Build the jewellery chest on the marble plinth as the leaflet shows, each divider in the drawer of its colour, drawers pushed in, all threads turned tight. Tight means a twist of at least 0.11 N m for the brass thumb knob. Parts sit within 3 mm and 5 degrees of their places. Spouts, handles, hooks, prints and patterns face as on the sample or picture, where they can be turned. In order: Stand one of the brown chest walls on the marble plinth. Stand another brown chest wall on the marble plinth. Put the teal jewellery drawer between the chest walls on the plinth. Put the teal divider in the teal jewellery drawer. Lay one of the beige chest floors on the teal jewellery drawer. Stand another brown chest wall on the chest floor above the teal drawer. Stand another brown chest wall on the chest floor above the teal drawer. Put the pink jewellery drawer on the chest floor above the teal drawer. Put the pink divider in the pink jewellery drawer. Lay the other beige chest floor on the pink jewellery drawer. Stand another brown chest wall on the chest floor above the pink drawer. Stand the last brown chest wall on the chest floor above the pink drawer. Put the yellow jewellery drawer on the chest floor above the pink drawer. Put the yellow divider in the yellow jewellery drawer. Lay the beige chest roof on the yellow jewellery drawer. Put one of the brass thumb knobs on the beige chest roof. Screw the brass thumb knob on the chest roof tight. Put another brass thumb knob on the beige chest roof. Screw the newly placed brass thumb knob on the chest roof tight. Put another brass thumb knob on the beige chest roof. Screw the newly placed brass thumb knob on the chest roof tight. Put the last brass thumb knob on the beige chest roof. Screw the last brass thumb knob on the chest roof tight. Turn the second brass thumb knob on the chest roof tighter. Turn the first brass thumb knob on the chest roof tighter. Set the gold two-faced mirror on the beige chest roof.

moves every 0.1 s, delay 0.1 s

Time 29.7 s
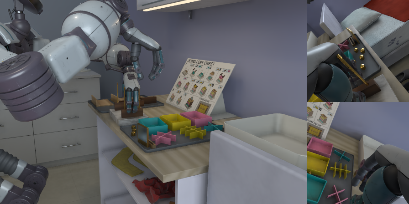C513 R494532496501600500599499515018t521539653i534577654m509577654e435525391 L475580553500600495463505593008t521458652i533430654m509429654e412523680

R496503510505500503500e500499500
R494504515508500504500e499498499
R491505519510500505500e498497498
R489505523512501507500e499498498
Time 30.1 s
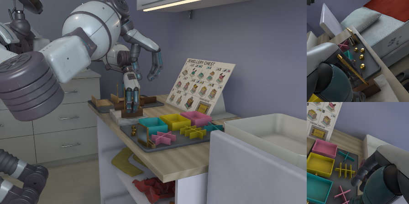C513 R492533500497600507599502515018t521539653i534577654m509577654e435525391 L475580553500600495463505593008t521458652i533430654m509429654e412522680

R487505526514502509500e499499498
R484504530517502511500e499500499
R480503533519503514500e499500499
R478501535521504517500e498500498
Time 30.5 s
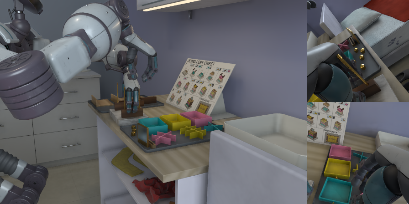C513 R486535511486596526598511514018t521539653i534577654m509577654e435524391 L475580553500600495463505593008t521458652i533430654m509429654e412523680

R476498536522505519500e498499498
R474494537523507522500e498499498
R473490537524508526500e498499498
R474485537525510530500e498499498
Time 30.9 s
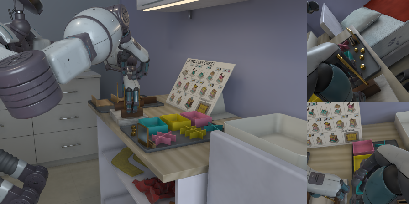C513 R475534527466577553594532514018t521539653i534577654m509577654e435524390 L475580553500600495463505593008t521458652i533430654m509429654e412523680

R476481535526512533500e497499498
R479476533525513537500e497499496
R484472529525514540500e497499497
R491470526524516544500e498499498
